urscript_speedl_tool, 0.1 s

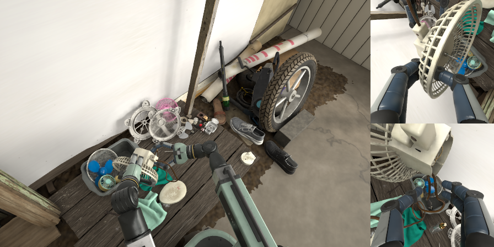R -58 928 453, -95 33 -1, -16 -45 88, 38, tips 0 -28 146, 12 27 147, -12 26 147. L -125 831 375, -3 65 76, -30 72 -63, 0, tips 0 -2 140, 12 -12 147, -12 -15 147. Camera 1340, 7 82 56, 100 -8 0

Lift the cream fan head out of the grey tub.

speedl(in_tool([0.000, 0.000, 0.000, 0.00, 0.00, 0.00]), a=5) # right
rq_move(178) # right
set_thumb([0.000, 0.000, 0.000]) # right
set_index([0.000, 0.000, 0.000]) # right
set_middle([0.000, 0.000, 0.000]) # right
speedl(in_tool([0.000, 0.000, 0.000, 0.00, 0.00, 0.00]), a=5) # left
rq_move(255) # left
set_thumb([0.000, 0.000, 0.000]) # left
set_index([0.000, 0.000, 0.000]) # left
set_middle([0.000, 0.000, 0.000]) # left
